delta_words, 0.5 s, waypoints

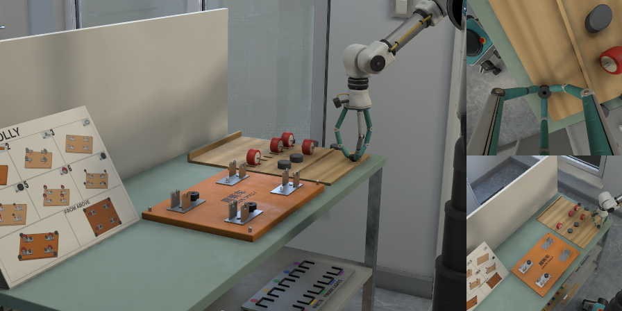R 367 608 2148, 1 100 0, -10 0 100, 24, tips 0 -18 198, 17 9 199, -15 9 199. Base. Camera 636, 0 27 96, 100 0 0

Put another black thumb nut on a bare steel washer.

R left 26 up 23 near 20 ccw 22 close 15t500509497i487493495m512493495 B500500500
